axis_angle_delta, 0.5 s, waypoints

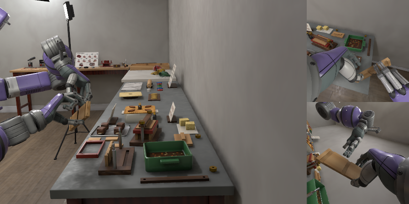R 518 -54 260, 81 47 -34, 1 58 81, 47, tips 15 14 124, 24 76 125, 6 76 125, -11 43 56. L 488 29 281, -1 -58 -81, -82 -47 34, 28, tips 15 -25 125, 23 -68 125, 7 -69 126, -10 -41 65. Base. Camera 764 -1039 490, -1 98 -20, 100 0 -3

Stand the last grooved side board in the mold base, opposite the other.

right position: 0.0 0.0 0.0; gripper: 3.2; thumb: 0.2 2.4 -0.4; index: -0.1 -1.1 -0.2; middle: 0.0 -1.0 -0.3; ring: 0.0 0.0 0.0
left position: 0.3 -2.9 -4.1; rotation: -0.29 -0.24 -0.93 2.7; thumb: 0.0 0.0 0.0; index: 0.0 0.0 0.0; middle: 0.0 0.0 0.0; ring: 0.0 0.0 -0.1
base: 0.0 0.0 0.0
